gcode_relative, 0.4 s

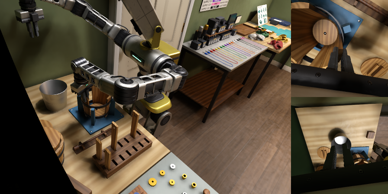R 482 -381 392, 0 0 -100, -96 -28 0, 16. L 373 -53 167, -11 -4 -99, 94 32 -11, 9. Base. Camera 706 707 864, -55 -55 -62, -78 61 14

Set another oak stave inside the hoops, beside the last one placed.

T2 G91 G1 X-0.6 Y0.1 Z-14.8 A0.0 B0.0 C0.0 S0.0
